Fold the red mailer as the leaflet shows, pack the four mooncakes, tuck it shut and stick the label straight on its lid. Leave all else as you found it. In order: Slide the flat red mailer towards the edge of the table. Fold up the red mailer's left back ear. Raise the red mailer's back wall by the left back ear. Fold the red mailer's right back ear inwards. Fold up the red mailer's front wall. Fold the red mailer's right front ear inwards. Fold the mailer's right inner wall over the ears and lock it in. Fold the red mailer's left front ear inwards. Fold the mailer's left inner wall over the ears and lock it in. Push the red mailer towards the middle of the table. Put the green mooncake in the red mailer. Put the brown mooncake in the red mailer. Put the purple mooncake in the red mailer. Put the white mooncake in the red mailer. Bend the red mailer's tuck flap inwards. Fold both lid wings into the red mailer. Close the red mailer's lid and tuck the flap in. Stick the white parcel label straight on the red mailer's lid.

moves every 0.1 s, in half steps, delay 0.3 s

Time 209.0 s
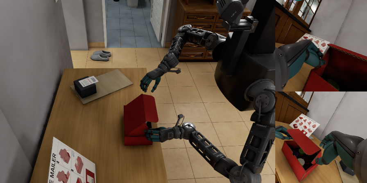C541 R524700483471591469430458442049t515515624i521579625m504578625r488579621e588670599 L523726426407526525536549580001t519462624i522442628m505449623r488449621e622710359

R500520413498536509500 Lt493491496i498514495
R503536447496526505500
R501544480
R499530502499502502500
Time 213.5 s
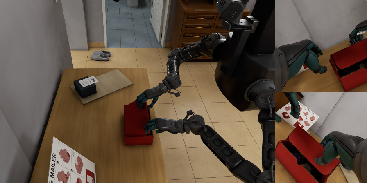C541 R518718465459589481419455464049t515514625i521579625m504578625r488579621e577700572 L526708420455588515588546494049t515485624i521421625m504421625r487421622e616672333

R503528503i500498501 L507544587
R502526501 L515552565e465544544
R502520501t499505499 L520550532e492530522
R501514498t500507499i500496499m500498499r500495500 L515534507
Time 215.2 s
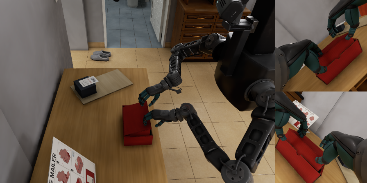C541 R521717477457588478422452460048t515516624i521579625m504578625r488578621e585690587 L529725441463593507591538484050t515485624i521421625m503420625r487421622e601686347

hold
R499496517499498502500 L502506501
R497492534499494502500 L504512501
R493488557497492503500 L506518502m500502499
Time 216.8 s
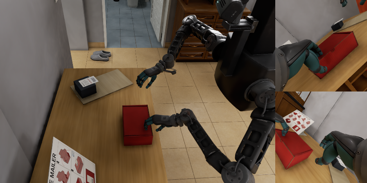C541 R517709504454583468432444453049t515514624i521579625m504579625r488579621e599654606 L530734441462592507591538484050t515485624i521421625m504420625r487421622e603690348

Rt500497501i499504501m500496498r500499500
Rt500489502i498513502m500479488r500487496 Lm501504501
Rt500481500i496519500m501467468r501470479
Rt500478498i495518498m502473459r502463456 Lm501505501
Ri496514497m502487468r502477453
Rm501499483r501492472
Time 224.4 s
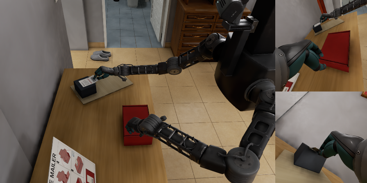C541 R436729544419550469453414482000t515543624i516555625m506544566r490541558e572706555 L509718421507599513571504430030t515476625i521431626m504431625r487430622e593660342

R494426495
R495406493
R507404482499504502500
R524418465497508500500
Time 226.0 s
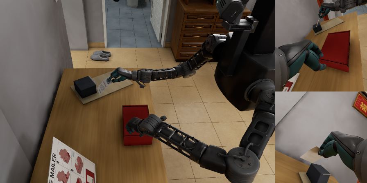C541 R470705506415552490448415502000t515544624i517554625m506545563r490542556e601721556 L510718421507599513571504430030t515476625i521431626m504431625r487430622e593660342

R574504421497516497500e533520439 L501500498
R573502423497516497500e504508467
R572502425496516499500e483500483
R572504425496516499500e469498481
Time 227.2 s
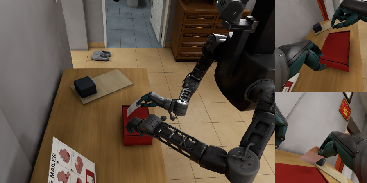C541 R513708461417554515451417526000t515544624i517554625m506545563r490542556e601726529 L510718421507599513571504430030t515476625i521431626m504431625r487430622e593660342

hold
R494506498508496499500
R490514494517494496500t502509497m500500499r500501500
R488516492519492496500
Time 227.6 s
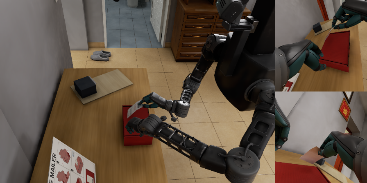C541 R513708461417554515450417526000t515544624i517554625m506545563r490542556e601726529 L510718421507599513571504430030t515476625i521431626m504431625r487430622e593660342

R491516492518492497500
R497522495513494498500
R503530500
R512532502
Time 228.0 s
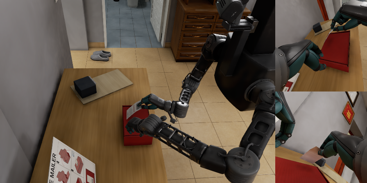C541 R511711460418554518447416513000t515544624i517554625m506545563r490543556e599725531 L510718421507599513571504430030t515476625i521431626m504431625r487430622e593660342

R520530501 L499498507
R523528501 L491486545e472488521
R519528503 L482474587e449484541
R515530504 L478466610e437482556
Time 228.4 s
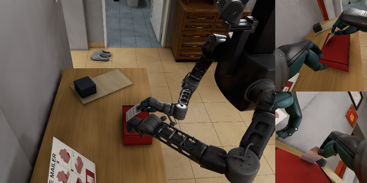C541 R513717459418554518447416511000t515544624i517554625m506545562r490543556e601726533 L510718421507599513571504430030t515476625i521431626m504431625r487430622e592660342

R513532503 L477468611
R513534500 L479478608
R511530499 L481498599
R507520501 L487542571
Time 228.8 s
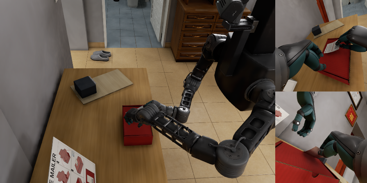C541 R516724460418554518447416511000t515544624i517554625m506545562r490543556e604726534 L505712442507599513571504430030t515476625i521431626m504431625r487430622e580657353

L493584536e484532534
L501588511
L500564503
L500536500
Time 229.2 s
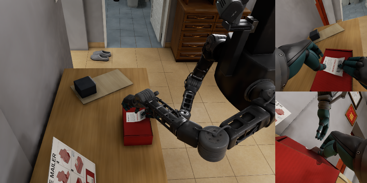C541 R518728460418554518447416511000t516543624i517554625m506545562r490543556e605727535 L502720458507599513571504430030t515476625i521431626m504431625r487430622e573660365

hold
hold
hold
L501508498
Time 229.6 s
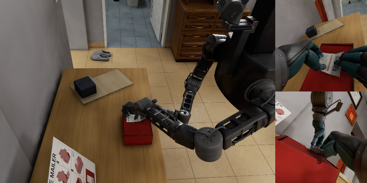C541 R518728460418554518447416511000t516543624i517554625m506545562r490543556e605727535 L502729458507599513571504430030t515476625i521431626m504431625r487430622e573664367

L501522498
L501526498
L503526500
L504524498
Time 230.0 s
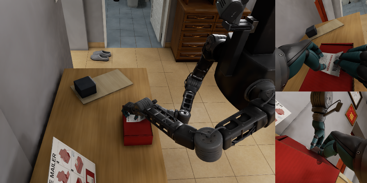C541 R518728460418555518446416511000t516543624i517554625m506545562r490543556e605727535 L502729458507599513571505430030t516476625i521431626m504431625r487430622e573665367

Lt498498500
L507522498t498498499
L507520498m500498501
Lt497497500
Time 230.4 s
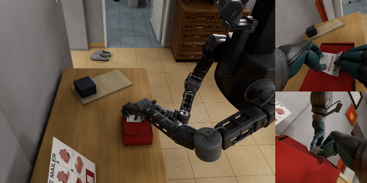C541 R517728460418555518446416511000t516542624i517553625m506545562r490543556e605727535 L502730458507599513571504430031t517477625i521431626m504432625r487430622e573665367

Lt498498500i500501500
Lt499493499i500504499m500500501
Lt500487497i500508498m500503500
Lt500486497
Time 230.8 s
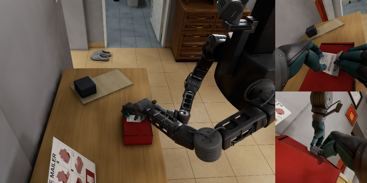C541 R517728460418555518446416511000t516542624i517553625m506545562r490543556e605727535 L502730458507599513571505430031t516477624i521431626m504431624r487430622e573665367

R503500500 Lm500503500
hold
Lt500498500
hold
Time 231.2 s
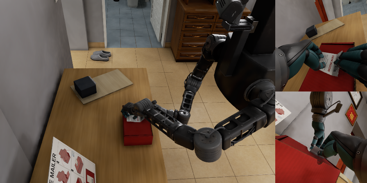C541 R517728460418555518447416511000t516542624i517553625m506545562r490543556e605727535 L502730458506599514571506430013t517464621i521438624m504433624r487432621e573665367

R503500500
hold
hold
hold
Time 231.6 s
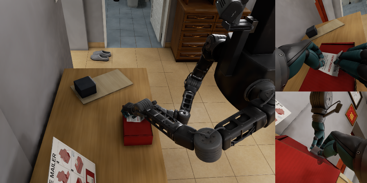C541 R517728460418554518447416511000t516542624i517553625m506545562r490543556e605727535 L502730458505599514571506430011t517462621i521439624m504433624r487432621e573666367

Rt502507497i501494498 Lt498514503i500492502m499497502
Rt500502499i500499499 L508518496r500498500
Rt500498500i500502500 L508520496
Rt500496500i500504500 L507522495t499510502m500496503r500497500
Rt500493500i500506500m500500501 Lt499511502r500498500
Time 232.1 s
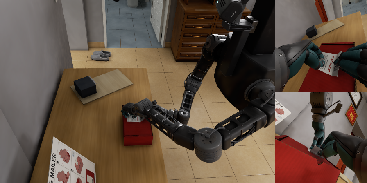C541 R517728460418555518447416511000t516542624i517553625m506545562r490543556e605727535 L502730458505599514571506430018t516467623i521435625m504433624r487432621e573666367

Rt500489500i499507501m500500502r500498504 L507524495t499512502m500495503r500500501
Rt499489500m500499507r500497506 Lt499513502m499494504r500501500
Rt500491500i499503500m500499504r500497507 L510524495t499514502m499492504
Ri499501500m500499507r500499506 Lt499514502
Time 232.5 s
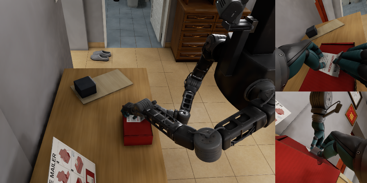C541 R517728460418554518447416511001t515536624i517560625m506545563r490543557e605727535 L501730459506599514571506430022t516470623i521431626m504434624r487429621e573666367

Ri499501500m500500505 Lt499514502m499490504
R506502500m500500505
R506500500t501497501r500500501 Lt499513502m499489504
Rm500500502 Lt499513502m499489504
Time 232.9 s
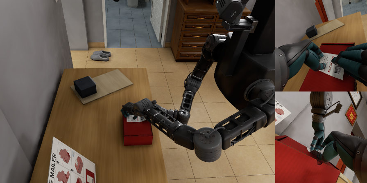C541 R517728460418554518447416511008t515530623i516563626m507543571r490540565e605727535 L501730459506599514571506430026t515473623i521431626m504434624r487430621e573665367

Rt501498502 L510524495t499513502m499488504
R508502499 Lm500488504
R513502498
R518500497t501499501 Lt499510501m500488503
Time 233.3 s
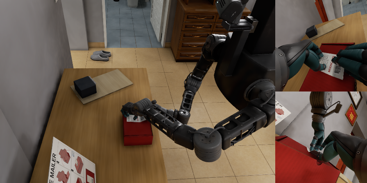C541 R517728460418554518447416511008t515530624i515563626m507544574r490540566e605727535 L501729458506599513571505430031t515477625i521431626m504432625r487430621e573665367

R525500495t500498500 Lt499508501
R535500493t500499500 L511524496t498506501
R544500488t499499500 Lt498504500
R549494495 Lt496500500m499494502
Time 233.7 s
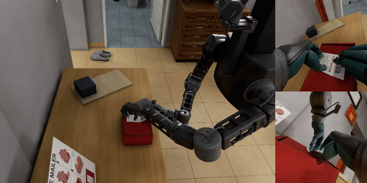C541 R519728460418554518447416511008t516530625i515563626m507544574r490540566e606727535 L501729459506599513571505430038t517482626i521431626m504428626r487430621e573665367

R552478510t498499500 Lt495497499m499495502
R544466529t499501499 Lt495496499m499497501
R538466542 L505522497t495494499m499498501
R533468551 Lt494492499m499499501
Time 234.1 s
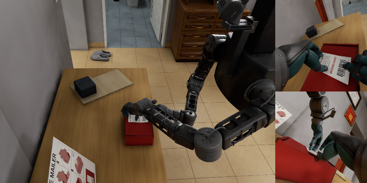C541 R529725460418555518447416511008t515530625i515563626m507544574r490540566e610727536 L502729458506599514571505430041t517484626i521431626m504425626r487430621e573665367

R530468554 Lt494491499m500501501
R527472552 Lt495491498m500502501
R520478541 L504522495t496491498m500503501
R514486527 Lt498493499m500504501
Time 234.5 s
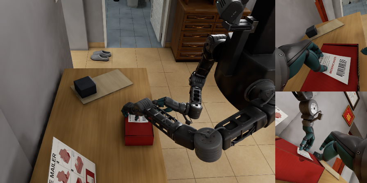C541 R536718471418555518446416510007t515531624i515563626m507544574r490540566e615726546 L502729458506599514571505430038t514481625i521431626m504425626r487430621e573665367

Re496496515 Lt500496500m500504501
R504500501 L508522494t502498500
L508524494t502499500m500504501
Lt503500500m499505500
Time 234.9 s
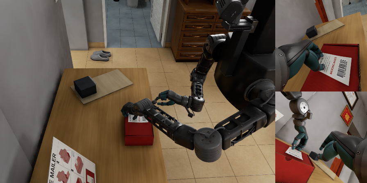C541 R538715476418554518447416510007t515531624i515563626m507544574r490540566e617725552 L502729459505599514571506430029t511473624i521431626m504427626r487430621e573665367

hold
Lt503501501
R505502497 Lt503501501m499505500
Lt504502501m500506500
Lt504503501
Lt504504501
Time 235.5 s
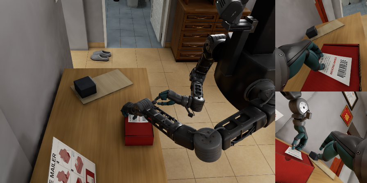C541 R538715476418554518447416510007t515531624i515563626m507544574r490540566e616725552 L501730459505599514570507429028t513473624i521431626m504428626r487430621e573666367

Lt504504501m499505500
Lt504505501m499505500
L521522494
L532520496498500496500t504506501
R506502500 L539518497m500503500
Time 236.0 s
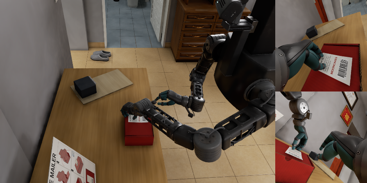C541 R538715476418554518447416510007t515531624i515563626m507544574r490540566e616725552 L501730459505599514571506429027t514473624i521431626m504432625r487430621e573666367

L543516499498502496500
L541516501t500504501m501501501
L537514500500502497500m501499501
L537514500t500505501m501498501
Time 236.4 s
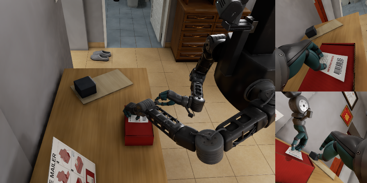C541 R539715476418554518447416511007t515531624i515563626m507544574r490540566e616725552 L506730458505599513570506429028t517475624i521431626m503434625r487430621e574665364

L537514503500502497500t499504500m500497500
L537514503m500497500
L536512501500502497500t500504500m500497500
L536512501500502497500
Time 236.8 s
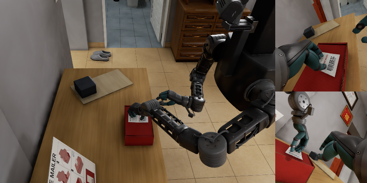C541 R539715476418554518447416511007t515531624i515563626m507544574r490540566e616725552 L512730458506599513569506428029t516476625i521431626m504433625r487430621e576665361

L534512500500502497500m500498501
L526512501500502497500
L516512500t501503501
hold
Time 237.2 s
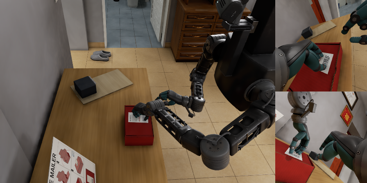C541 R539715476418554518447416511007t515531624i515563626m507544574r490540566e616725552 L518730459506599513568505427031t515477624i521431626m504430625r487430621e578666359

Lt501502501
Lm500500501
hold
Rt500497500i499504500 Lt501506500i500496500m500497501r500496500
Rt500486500i499515500 L508498499t501519500i500485500m500483501r500487500
L508476499t501522500m500481501r500487500
L503446490t500513500m501482500r500490500
